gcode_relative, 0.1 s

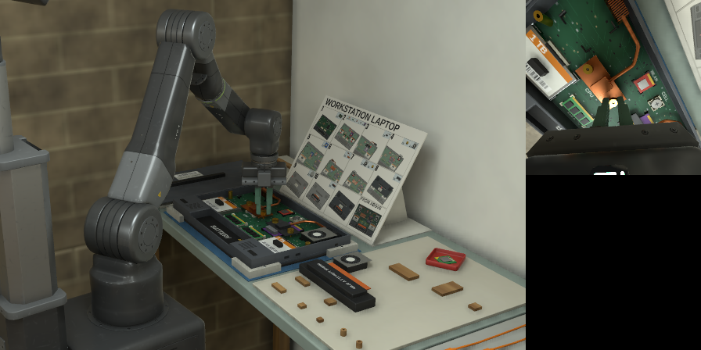R 551 182 41, 0 0 -100, 81 -59 0, 14. Base. Camera -621 -1328 827, 58 74 -34, 79 -61 1

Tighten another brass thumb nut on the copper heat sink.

G91 G1 X0.0 Y0.0 Z0.0 A0.0 B0.0 C0.0 S29.4
